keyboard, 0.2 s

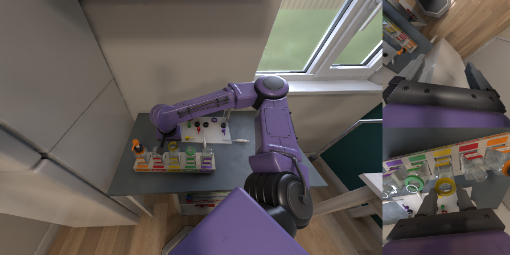R -86 477 356, 0 98 21, -100 0 1, 45. L -399 120 26, 0 100 0, -79 0 -61, 94. Base. Head -38 46. Camera 653, 0 72 69, 100 0 0

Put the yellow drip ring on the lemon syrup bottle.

R> d1 f9 s1 x4
